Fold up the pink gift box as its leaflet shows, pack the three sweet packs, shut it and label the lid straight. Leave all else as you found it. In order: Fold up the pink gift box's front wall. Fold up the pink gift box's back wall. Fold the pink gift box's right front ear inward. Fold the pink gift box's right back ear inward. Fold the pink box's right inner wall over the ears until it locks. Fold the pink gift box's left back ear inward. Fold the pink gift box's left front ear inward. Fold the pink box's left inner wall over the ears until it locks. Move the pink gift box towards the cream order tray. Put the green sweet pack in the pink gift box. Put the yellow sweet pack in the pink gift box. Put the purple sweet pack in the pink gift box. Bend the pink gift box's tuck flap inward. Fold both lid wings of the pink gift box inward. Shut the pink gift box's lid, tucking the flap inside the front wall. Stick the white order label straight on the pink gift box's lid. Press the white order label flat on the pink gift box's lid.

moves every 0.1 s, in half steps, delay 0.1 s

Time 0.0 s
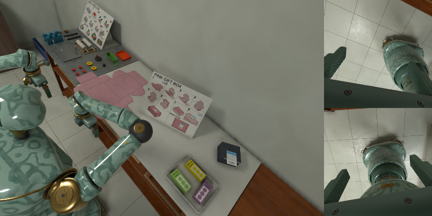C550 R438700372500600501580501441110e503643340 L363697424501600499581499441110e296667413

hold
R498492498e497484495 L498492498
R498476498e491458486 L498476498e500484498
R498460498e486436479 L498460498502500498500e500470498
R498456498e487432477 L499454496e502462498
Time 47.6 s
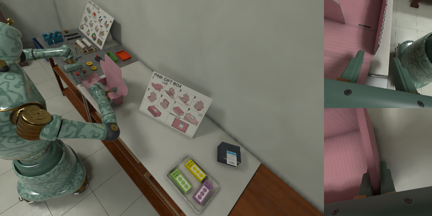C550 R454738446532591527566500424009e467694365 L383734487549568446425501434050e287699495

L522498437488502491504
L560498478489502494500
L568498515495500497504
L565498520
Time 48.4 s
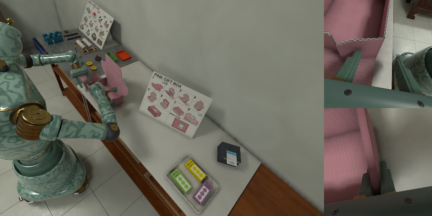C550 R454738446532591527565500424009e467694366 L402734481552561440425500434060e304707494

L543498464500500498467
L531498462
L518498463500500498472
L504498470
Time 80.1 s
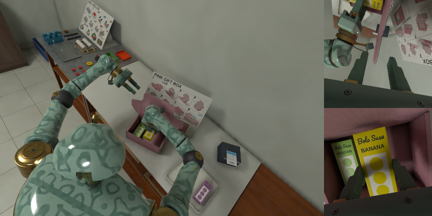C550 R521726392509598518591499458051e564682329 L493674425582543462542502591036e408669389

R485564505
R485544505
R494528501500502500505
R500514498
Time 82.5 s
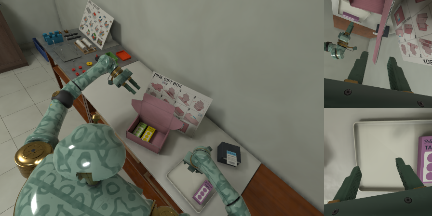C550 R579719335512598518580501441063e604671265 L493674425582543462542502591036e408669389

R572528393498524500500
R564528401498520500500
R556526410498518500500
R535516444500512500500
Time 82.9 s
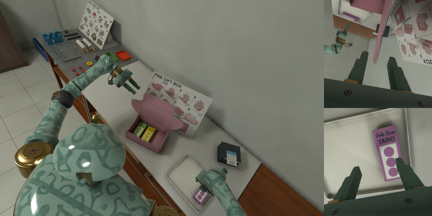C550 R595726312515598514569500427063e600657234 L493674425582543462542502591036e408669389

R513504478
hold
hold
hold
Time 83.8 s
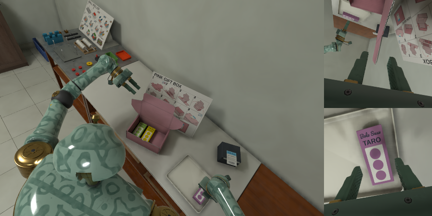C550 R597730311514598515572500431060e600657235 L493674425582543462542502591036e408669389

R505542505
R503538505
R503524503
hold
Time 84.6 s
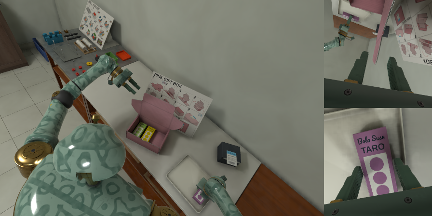C550 R598739313514598515572500431057e601660237 L493674425582543462542502591036e408669389

R500498500
R500498500500500500497
hold
R500500498500500500497
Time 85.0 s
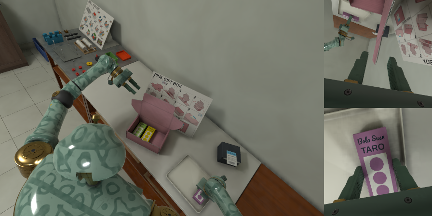C550 R598739313514598515572500431051e601660237 L493674425582543462542502591036e408669389

hold
R500500498500500498497
hold
hold
R498462502500498500500
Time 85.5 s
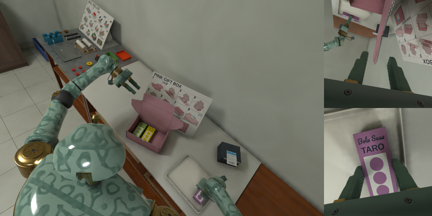C550 R598739313515598515572500431051e601660237 L493674425582543462542502591036e408669389

R494428509498496500497
R476422534498492498500
R457436564498488498500
R435450601498484498500
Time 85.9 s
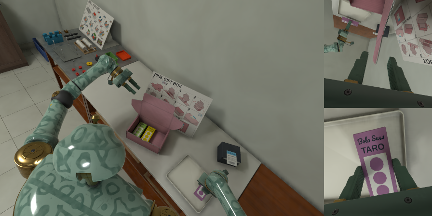C550 R594725319515598515576499435051e602662241 L493673425582543462542502591036e408669389

R422456624497484497500e518566655
R415462637497482495500e505552677
R417468638497478493500
R417478636497476493500
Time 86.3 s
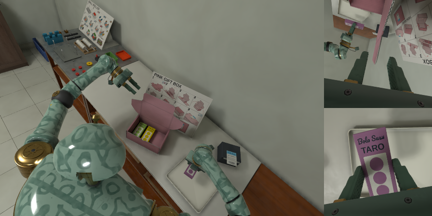C550 R577718346515598514584495445051e603673275 L493674425582543462542502591036e408669389

R414482633499476496500
R401488616499482496500
R389494597499488496500
R383500579500494498500e423502608
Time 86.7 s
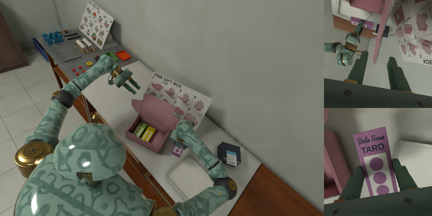C550 R560715369517598514589491456051e595673300 L493674425582543462542502591036e408669389

R381506568e418506595
R390522564e417516580
R408542556
R443570535
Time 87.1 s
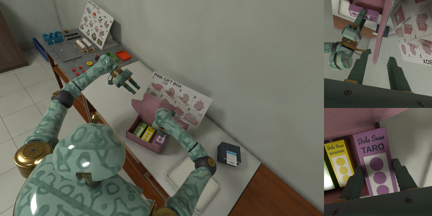C550 R536718384517597514590490458051e577674321 L493674425582543462542502591036e408669389

R479588512
R500586498
R506568493
R505546495
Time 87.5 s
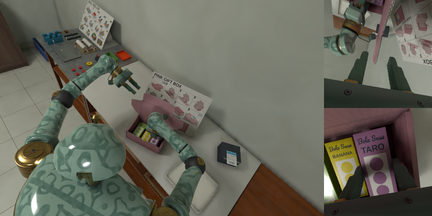C550 R532735387517598514590491458051e569686324 L493674425582543462542502591036e408669389

R503526497502498500505
R500512498
R500502498
R500482500
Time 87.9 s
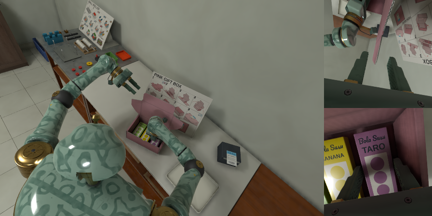C550 R532739387517597515591491458056e569688323 L493674425582543462542502591036e408669389

R498462500
R489440504
R484426507500500500497e493460521
R500416500
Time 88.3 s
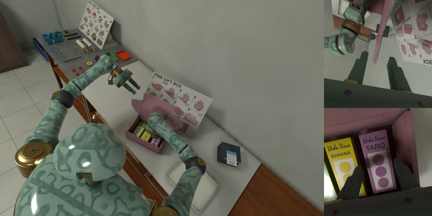C550 R530728388517597516591491458053e569681325 L493674425582543462542502591036e408669389

R527416489500498502497
R553422483504482509500
R565438481508464520497
R580452479510448529500
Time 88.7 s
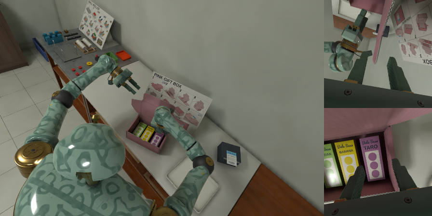C550 R539712385507598520596499470047e580675319 L493674425582542462542502591036e408669389

R590458481511438533497e564538414
R591462485515432536500e545538424
R579464493515432534497e525526450
R556462504519432527500
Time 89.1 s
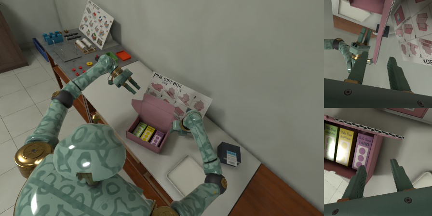C550 R557704382473593525596523518041e590682304 L493674425582543462542502591036e408669389

R536460514525430518497
R520458523531434507500
R513458523535440499500
R511460523533444497500
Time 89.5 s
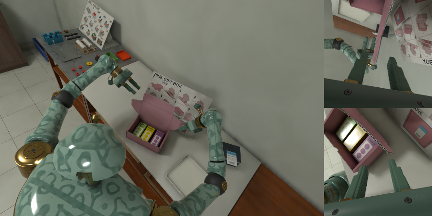C550 R563696385455586525577523559038e589682306 L493674425582543462542502591036e408669389

R513464523531448497500
R511464525529452498500
R509468523527456500497
R505478513517472498497
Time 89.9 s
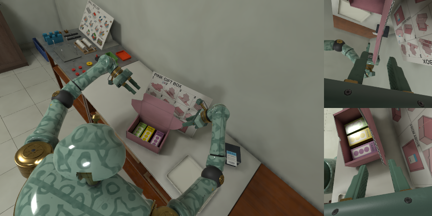C550 R566688391446580525546504589035e584677314 L493674425582543462542502591036e408669389

hold
hold
hold
R500500498
hold
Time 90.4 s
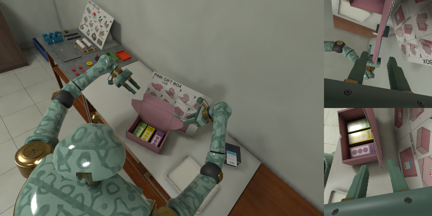C550 R566687391445580524542501591035e584676315 L493674425582543462542502591036e408669389

hold
R489512502 L516504491
R480526508 L534510483500500498500
R476534509e482532506 L543514479
R477534509502500500500 L543512481
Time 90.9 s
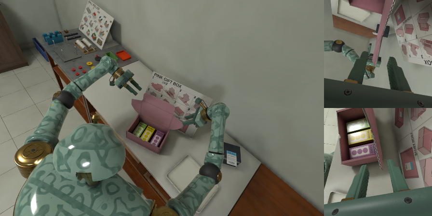C550 R564690392446580524542501591035e583678315 L497675424582542462542502591036e410670389

R476534509 L543512481502500500500
R478532507 L541512480
R485520505 L525508487
R494506501500500500465 L507502495500500498464
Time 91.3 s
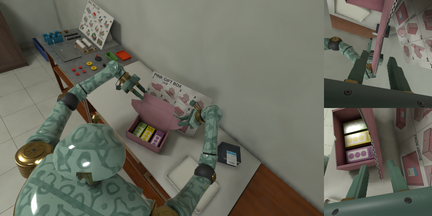C550 R559698394445580525542501591035e579685316 L507678420582543462542501591036e415672389

hold
hold
R500498498
L498498498504500499500
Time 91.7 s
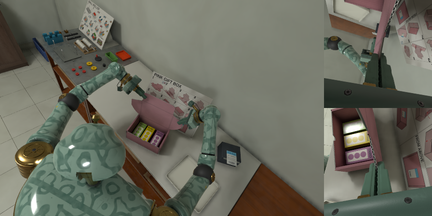C550 R559698394445580525542501591002e579685316 L507678419582542462542501591002e414672389

L495498493521500490500
L493500486543502479500
L491504477566502467500
L489508473585502459500
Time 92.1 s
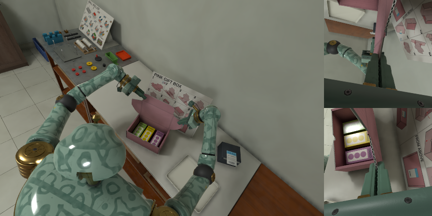C550 R559698394446580525542500591002e579685316 L506679418586541471541477588002e406679387

L489514473598502452500
L489518475603504449500
L492522480606504447500
L495524485603504449500
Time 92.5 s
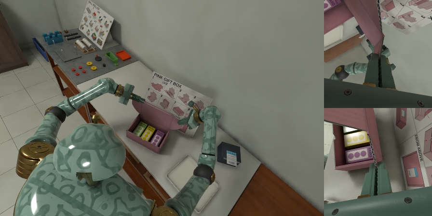C550 R559698394446581525542500591002e579685316 L504682413597523495522415548002e395699375

L500526490601504450500
L505526497599504450500
L506524501592502454500
L507520506583500459500e595552449
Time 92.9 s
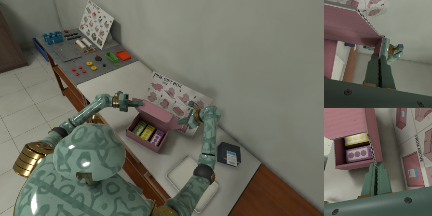C550 R559698394446580525542500591002e579685316 L503689412600491499491403478002e406720360

L509514506562500468500e580526470
L507508504542500476500
L506502501521500486500
hold
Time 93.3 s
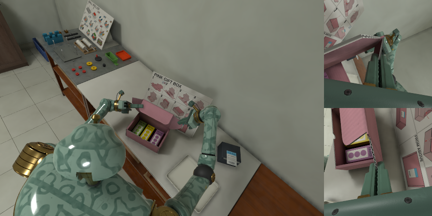C550 R559698394446580525542500591002e579685316 L504693414596474491474422442002e417723356

L503494497503500497500
L503492497501500496534
L500484492
L494476490500500498500
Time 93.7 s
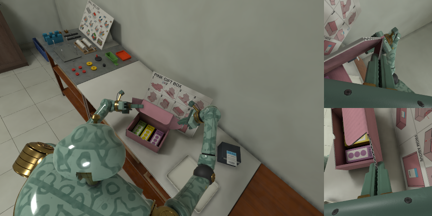C550 R559698394446580525542500591002e579685316 L504692414596473491473424441022e418723356

L469480503
L442486520502502500500
L434496531514508509500
L440502530528514520500
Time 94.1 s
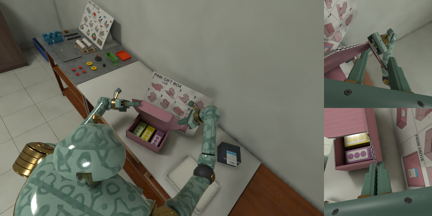C550 R559698394446580525542500591002e579685316 L496688415596474490473425440036e411720360

L445508527544522532500
L447516527557528541500
L453520529564532547500
L462518526567534549500
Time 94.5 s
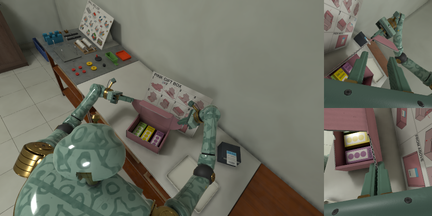C550 R559698394446580525542501591002e579685316 L484691421595504470478443421036e406703375

L475510519565532549500
L493502515564530547500
L505488515560528544500
L515478517555528540500
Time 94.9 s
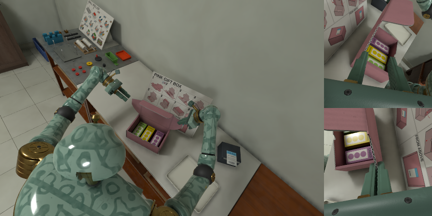C550 R559698394446580525542501591002e579685316 L481692425580546462473471408036e408689383

L523472517550524535500
L527472516544522532500
L519480508528514520500
hold
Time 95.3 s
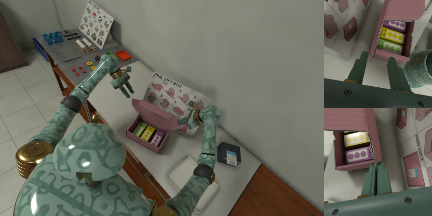C550 R559698394446580525542501591002e579685316 L486687429555579473458498409036e420672389

hold
hold
L510512494500500498500
L519526490
